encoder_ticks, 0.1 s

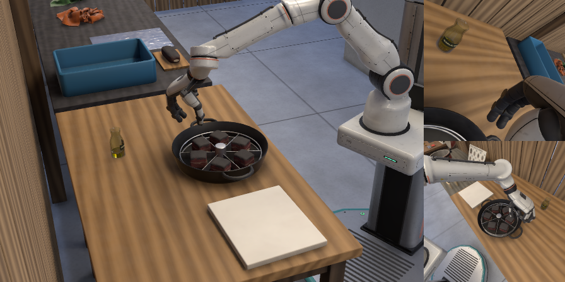R joints 32 35 79 -58 70 43, 560 -453 112, -27 4 -96, 14 -99 -9, 61, tips 21 25 176, 34 107 178, 9 107 178, -14 57 93, -31 55 84. Torso joints 495. Camera 1654 835 1042, -58 -63 -52, -72 69 -2
2417,2447,2946,1386,2845,2533,61,21,25,176,34,107,178,9,107,178,-14,57,93,-31,55,84,495

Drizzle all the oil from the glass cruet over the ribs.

2460,2432,2964,1491,2705,2549,60,21,25,176,34,108,178,9,107,178,-14,57,93,-30,55,84,495
